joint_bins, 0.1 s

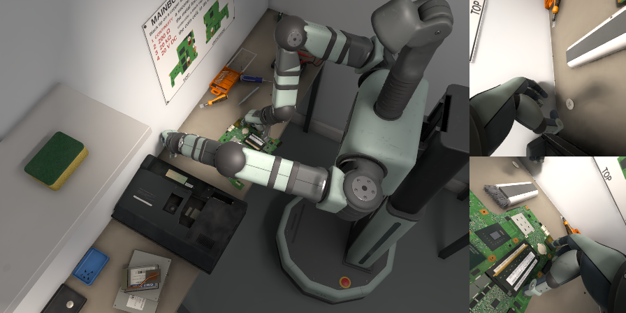R joints 117 -12 34 121 52 27 51, 425 -85 770, -1 0 -100, 96 -27 -1, 60, tips 12 -10 103, 13 89 104, 5 36 62, -9 34 56. L joints 103 7 27 66 3 -3 -75, 672 91 788, 31 21 -93, -55 83 0, 18, tips 14 -18 90, 14 -61 91, 5 -37 63, -8 -34 56. Torso joints 673. Base. Camera 181 649 1971, 20 -45 -87, -94 -34 -4

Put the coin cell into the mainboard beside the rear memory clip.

132 129 130 131 128 126 128 193 128 128 128 128 128 128 128 128 128 128 128 128 128 128 128 128 128 128 128 58 128 128 128 128 128 128 128 128 128 128 128 128 128 128 128 128
